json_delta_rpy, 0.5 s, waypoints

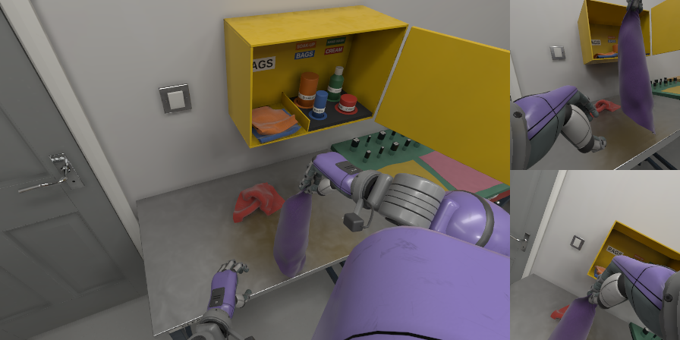R 488 -249 392, 42 17 -89, 91 0 42, 0, tips 14 43 124, 22 50 126, 4 51 127, -13 47 121. L 449 -92 133, 29 -57 -77, -90 12 -43, 40, tips 15 -19 124, 21 -74 125, 4 -74 125, -13 -75 122. Base. Camera 175 11 824, 65 -29 -70, -38 -92 2

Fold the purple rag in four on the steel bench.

{"right": {"position": {"x": 0.0, "y": 0.0, "z": 0.1}, "thumb": {"thumb_x": 6.4, "thumb_y": 38.8, "thumb_z": -22.8}, "index": {"index_x": -3.4, "index_y": -24.7, "index_z": -12.6}, "middle": {"middle_x": 0.3, "middle_y": -13.7, "middle_z": -7.6}, "ring": {"ring_x": 0.0, "ring_y": 0.9, "ring_z": 0.0}}, "left": {"thumb": {"thumb_x": 0.1, "thumb_y": 0.1, "thumb_z": 0.0}}, "base": {"forward": 0.2, "left": -0.2, "turn_left": 0.0}}
